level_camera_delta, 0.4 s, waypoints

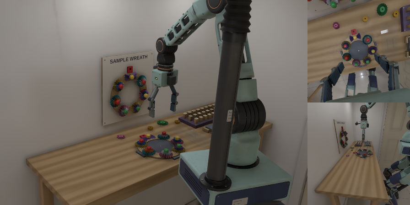R 64 538 1340, 0 100 -1, 76 1 65, 110. Base. Camera 1490, 2 35 94, 100 -5 0

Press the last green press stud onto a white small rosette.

done
